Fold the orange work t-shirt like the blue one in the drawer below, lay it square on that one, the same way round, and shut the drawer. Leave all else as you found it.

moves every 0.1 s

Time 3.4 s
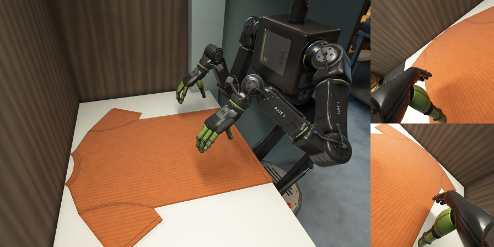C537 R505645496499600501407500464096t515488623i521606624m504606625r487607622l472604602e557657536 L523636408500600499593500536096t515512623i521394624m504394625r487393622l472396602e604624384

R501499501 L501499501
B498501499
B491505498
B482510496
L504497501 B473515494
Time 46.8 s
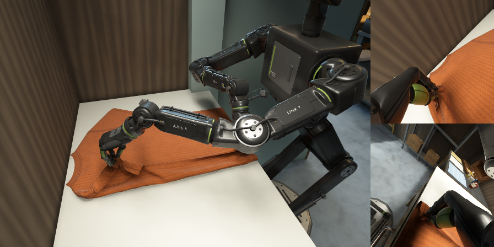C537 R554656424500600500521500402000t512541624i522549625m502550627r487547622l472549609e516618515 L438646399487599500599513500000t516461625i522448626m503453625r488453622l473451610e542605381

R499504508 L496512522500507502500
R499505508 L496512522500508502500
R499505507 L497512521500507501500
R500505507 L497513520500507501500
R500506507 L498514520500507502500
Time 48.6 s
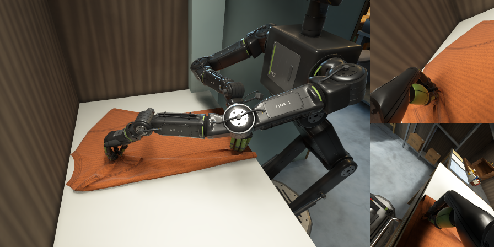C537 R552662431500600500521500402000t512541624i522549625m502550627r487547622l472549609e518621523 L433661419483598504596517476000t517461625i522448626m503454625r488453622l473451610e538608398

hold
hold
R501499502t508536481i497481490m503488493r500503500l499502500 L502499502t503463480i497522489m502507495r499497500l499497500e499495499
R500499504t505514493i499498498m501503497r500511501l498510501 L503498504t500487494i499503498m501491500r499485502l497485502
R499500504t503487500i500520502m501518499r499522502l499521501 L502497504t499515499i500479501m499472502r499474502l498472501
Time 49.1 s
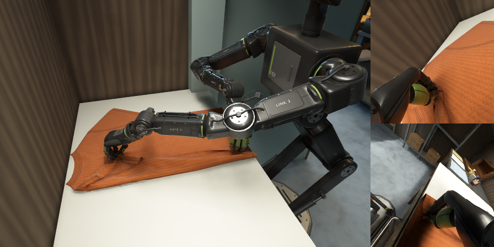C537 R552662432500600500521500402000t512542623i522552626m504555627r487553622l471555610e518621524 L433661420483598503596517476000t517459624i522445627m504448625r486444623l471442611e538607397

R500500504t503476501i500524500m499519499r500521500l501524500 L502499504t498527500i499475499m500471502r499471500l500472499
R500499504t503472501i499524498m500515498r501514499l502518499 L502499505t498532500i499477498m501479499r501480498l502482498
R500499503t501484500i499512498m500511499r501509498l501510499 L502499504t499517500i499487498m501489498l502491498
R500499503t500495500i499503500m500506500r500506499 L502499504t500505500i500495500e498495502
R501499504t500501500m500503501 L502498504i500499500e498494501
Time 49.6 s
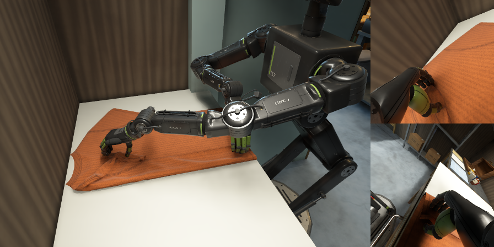C537 R551662434500600500521500402044t515517624i521576625m504575625r487575621l472578610e518620526 L433661423483599503596517476053t515488624i521419625m504420625r487419622l472418609e538606398

R500499504 L502497503e499496502
R500499503 L503498504e498498502
R500500503 L503499504
R500500504 L502499504
R500499504 L502498504
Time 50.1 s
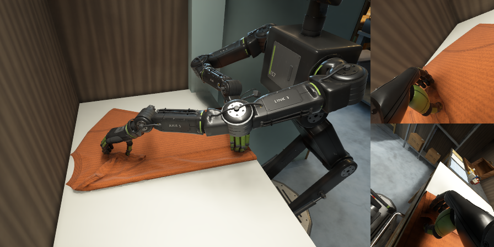C537 R551662436500600500521500402042t516518624i521575626m504575626r487575621l472578610e518620529 L433661425483598504596517476053t515487625i521420625m504419625r487419622l472417609e537605399

R500499503 L502498504
R500499503 L502498504e498496503
R500497504500501500500 L502497505e498494503
R500485503500503500500 L502489508
R500473503500506500500e493486499 L503481512
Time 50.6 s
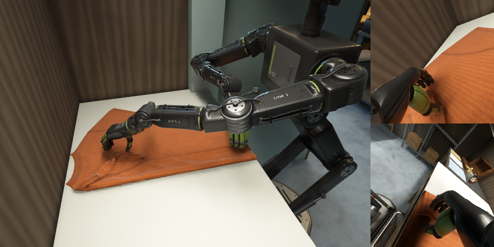C537 R550658438500600500518500402042t516518624i521575626m504575626r487575621l472578610e518619530 L433658429483598504596517476053t515487625i521420625m504419625r487419622l472417609e537603399

R499469503500510500500 L505475510500500499500
R496471503500515500500 L509472506500500497500
R491474502500517500500 L514471504499500496500
R487478502501516500500 L518472504499500496500
R486485501501514500500 L520476502499500496500
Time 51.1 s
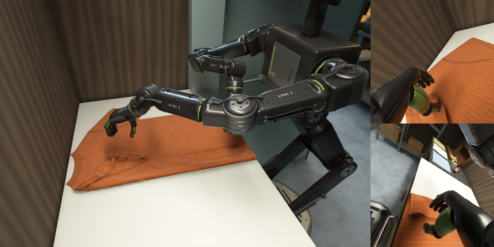C537 R545644439500600500490500401042t516519624i521575626m504575626r487575621l472578610e515613530 L440644432489599502596512476053t515487625i521420625m504419625r487419622l472417609e536596391

R487491500500512500500 L520482501499500496500
R492496500500507500500 L513489501
hold
hold
hold
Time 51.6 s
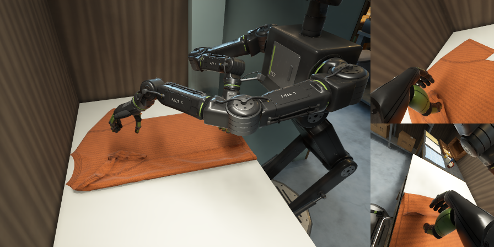C537 R542643440501600500481500402042t516519624i521575626m504575626r487575621l472578610e515612530 L444640432491600502597509476053t515487625i521420625m504419625r487419622l472417609e537594387

hold
hold
R502499499
hold
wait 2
L502500494501499499500
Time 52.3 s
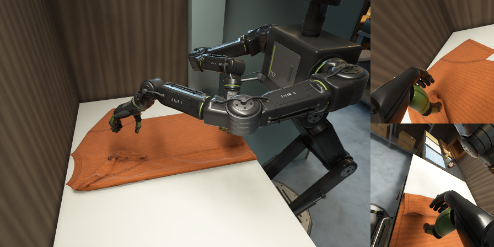C537 R542643439500600500481500402042t516519624i521575626m504575626r487575621l472578610e515612529 L444640432491600502597509476053t515487625i521420625m504419625r487419622l472417609e537594387

L503502487502498499500e502500492
L503505479502496499500e504502488
L503507475502495498500e506503487
L504510474502495498500
L504511475502494498500
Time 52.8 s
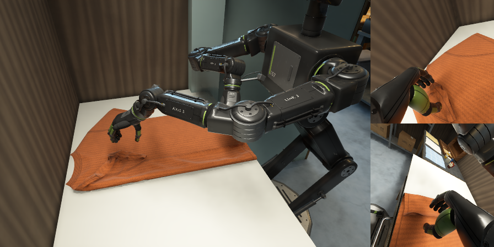C537 R542643439500600500481500402042t516519624i521575626m504575626r487575621l472578610e515612530 L445644421494600505598506484053t515487625i521420625m504419625r487419622l472417609e540595380

L503511475503494498500
L503512475503494498500
L503514475503494498500
L502515477503495498500
L501519483503496498500
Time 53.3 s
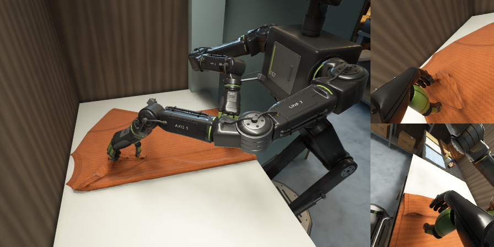C537 R542643439500600500481500402042t516519624i521575626m504575626r487575621l472578610e515612530 L446652408498599510600503495053t515487625i521420625m504419625r487419622l472417609e543600375

L501520491503497498500
L501518498502498499500
L500514502
L500508504501500501500
L500501505
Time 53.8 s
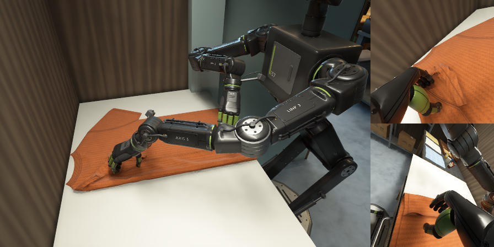C537 R542643439500600500481500402042t516519624i521575626m504575626r487575621l472578610e515612530 L446661406499599514600502498053t515487625i521420625m504419625r487419622l472417609e543605377

L499498506
L499499508
L499499510500499501500
L498499511501499501500
L498499511501500501500
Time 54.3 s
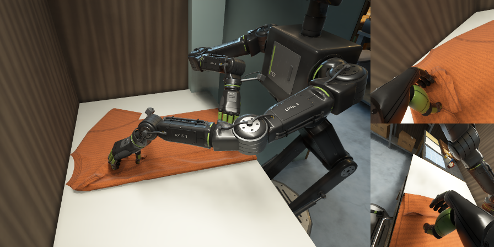C537 R542643439500600500481500402042t516519624i521575626m504575626r487575621l472578610e515612530 L444661411498599515600503499053t515487625i521420625m504419625r487419622l472417609e542605380

L498499512501500502500
L497499514e496497510
L497499515501499501500
L496498515
L497499515501500502500
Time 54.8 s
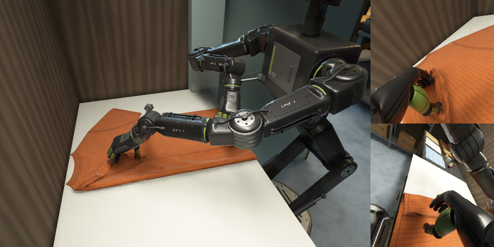C537 R542643439500600500481500402042t516519624i521575626m504575626r487575621l472578610e515612529 L442662418496599516600505500053t515487625i521420625m504419625r487419622l472417609e540604385

L497499515
L498499514501499502500
L497498515501499502500
L497499515501500502500
L497499516501500503500
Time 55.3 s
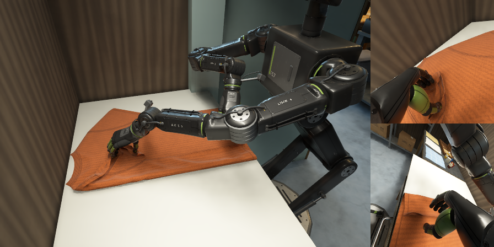C537 R542643439500600500481500402042t516519624i521575626m504575626r487575621l472578610e515612529 L439662427492598518600508500053t515487625i521420625m504419625r487419622l472417609e538605392

L497499515501499503500
L497498516501499503500
L497498514501500503500
L498498514501500503500
L498497513501500503500
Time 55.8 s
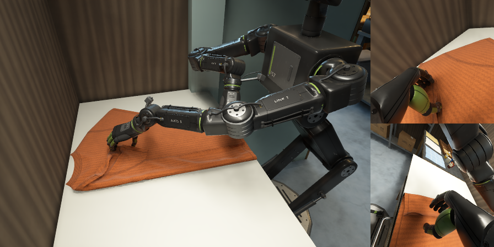C537 R542643439500600500481500402042t516519624i521575626m504575626r487575621l472578610e515612529 L436661435486597520599514501053t515487625i521420625m504419625r487419622l472417609e537606398

L499497513500500503500
L499495513500501502500
L501492514500502502500
L501489514500501502500
L502486513500501502500
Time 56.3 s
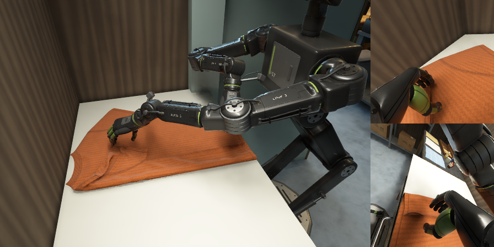C537 R542643439500600500481500402042t516519624i521575626m504575626r487575621l472578610e515612529 L435659443483596521598518500053t515487625i521420625m504419625r487419622l472417609e537605402

L504485511500502502500
L505486507500502502500
L506487505500503501500
L507488503499504500500e499493493
L508488502498505500500
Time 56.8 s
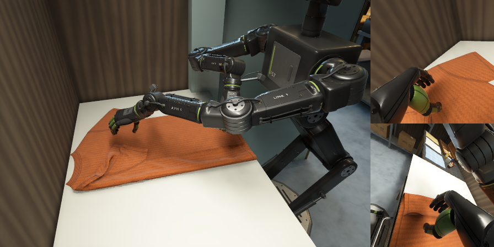C537 R542643439500600500481500402042t516519624i521575626m504575626r487575621l472578610e515612529 L437652447482596520598520494053t515487625i521420625m504419625r487419622l472417609e536602399

L509488501498505499500
L510489501498505498500
L511488501497506499500
L512488500497505499500
L512489499498505499500
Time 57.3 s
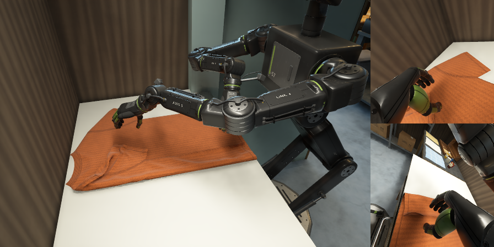C537 R542643439501600500481500402042t516519624i521575626m504575626r487575621l472578610e515612530 L442646448485597517597518484053t515487625i521420625m504419625r487419622l472417609e537599393

L513490500498505499500
L513491499498504499500
L512492499498504499500
L510492498498503499500
L509493498499503499500
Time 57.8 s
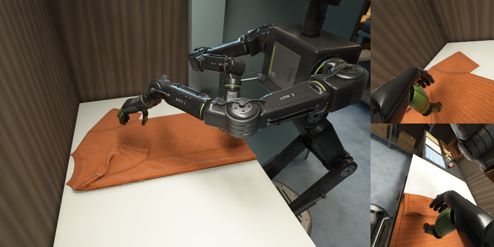C537 R542643439501600500481500402042t516519624i521575626m504575626r487575621l472578610e515612530 L448642447488598514596515476053t515487625i521420625m504419625r487419622l472417609e538597387

L508495498499503499500
L507496499
L505496499
hold
hold
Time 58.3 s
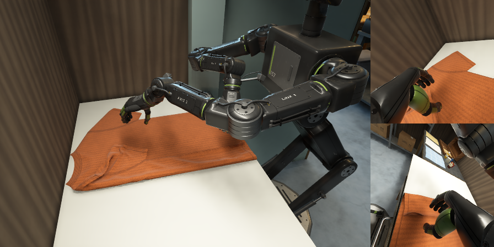C537 R542643439500600500481500402042t516519624i521575626m504575626r487575621l472578610e515612530 L451640447489598514595514473053t515487625i521420625m504419625r487419622l472417609e538596385

hold
R497500499500502500500l500499500 L503498493500501500500t500494500i500505500m500505500r500505500l500506500
R492500498500504500500 L505496484499501500500
R488500496500506500500 L507495478i500505500m500505500r500505500l500506500e505494482
R486501495500506501500 L509494474499501500500t500497499i500501500m500501500r500503500l500502500e506493479
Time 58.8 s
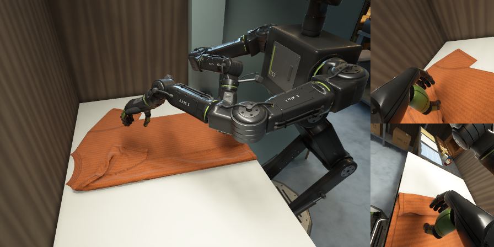C537 R538643438501600500475500403042t516518624i521575626m504575626r487575621l472577610e515612530 L453639439490599513595514472042t515482625i521425625m504425625r487424622l472424609e540595380

R484501495500507501500 L511494471499501499500t501487497i500506499m500503499e510497476
R483501496500508500500 L512494468498501499500t500496499i500502500m500501500
R480501495500509500500 L514493466t501488498i500506499m500504499
R477501494500509500500 L516492465498501500500t499506502i500498501m500501501
R475501493500510500500 L518493464498502500500
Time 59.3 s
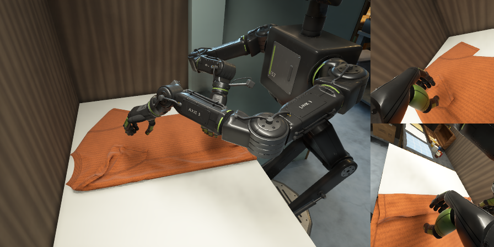C537 R526644435501600500460500408042t516518624i521575626m504575626r487575621l472577610e515612529 L460636421490599509594512469032t515474624i521428625m504427625r487426622l472424609e547594365

R473501493500512501500 L520493463498502499500m500499501
R472501493500513501500 L522494465498501499500t500503500e521494473
R472500493500513500500 L522494469498501499500
R472500493500512500500e497496492 L522495474497502499500
R471500494500512501500 L522496479497502499500
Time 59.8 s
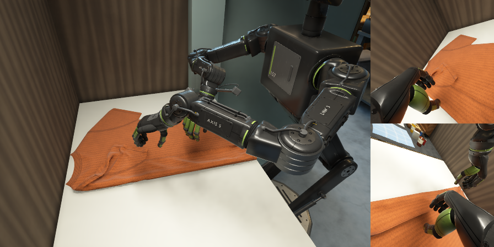C537 R510645431501600500439501421042t516519624i521575626m504575626r487575621l472577610e514611525 L472633403491599505594510466038t515480624i521427626m504427625r487426622l472424609e559592350

R470500495500513501500 L521497485497502499500
R471499496500512501500 L522498490498503499500
R469498498499512501500 L525498495498505499500
R469498500499512500500 L529499499498508498500
R468499504500512500500 L536500502499510498500
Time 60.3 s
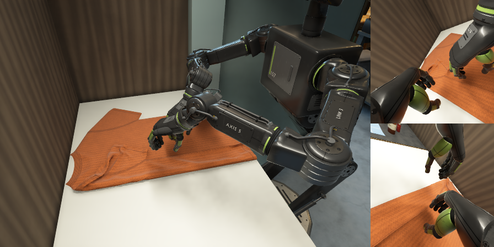C537 R492645429501600500422501437042t516519624i521575626m504575626r487575621l472577610e513611520 L486633399494600502590507456038t515480624i521427626m504427625r487426622l472424609e569591342

R467499506500512501500 L542501505499510497500
R466499508500512501500e498494497 L546502507499510497500e523496487
R467499510500512500500 L547502508499511498500
R467499512500512500500 L546502508499511498500
R468499513500512501500 L543503509499510497500
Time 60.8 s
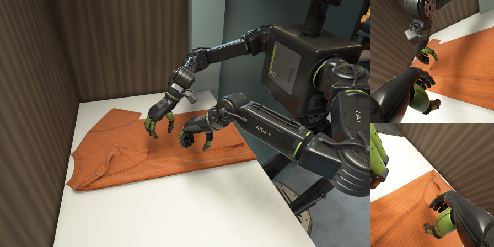C537 R473645434501600501410501457042t516519624i521575626m504575626r487575621l472577610e512608518 L511634402498600501580502440038t515480624i521427626m504427625r487426622l472424609e583590335

R469499514500513501500 L537502510499509497500
R470499514500513501500 L532503512499509498500
R472499515500512501500 L528503517499509499500
R474499515500511501500 L524503523500509499500
R475499517499509500500 L521503531500508499500
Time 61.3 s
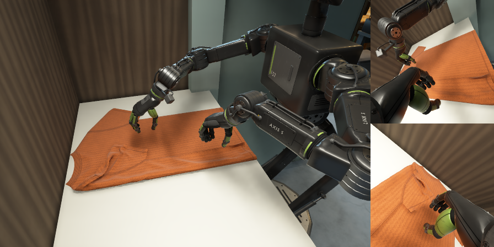C537 R457645442500600500402500478042t516519624i521575626m504575626r487575621l472577610e512607517 L526636411500600500568500427038t515480624i521427626m504427625r487426622l472424609e588591333

R476499518499508500500 L519504536500508500500e480503508
R476500521500508501500 L517504541500508500500e473503511
R477500523500508501500 L515504544500508500500
R476500524500508500500e498493503 L514505546500508500500
R476500525500508500500 L512505548500508500500
